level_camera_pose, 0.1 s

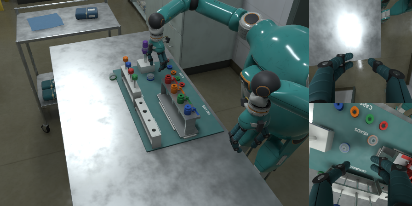R 9 811 1221, 0 100 -1, 69 -1 -72, 48, tips 0 -33 145, 12 32 147, -12 32 147. L 284 694 602, -1 100 -1, 99 1 14, 34, tips 0 26 145, 12 -25 147, -12 -25 146. Base. Camera 945, 0 65 76, 100 0 0
R502703555500600499569499428048t500500500i500500500m500500500 L571673401499600499599501514034t500500500i500500500m500500500 B500500500

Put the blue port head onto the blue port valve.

R497712566500600500581500441048
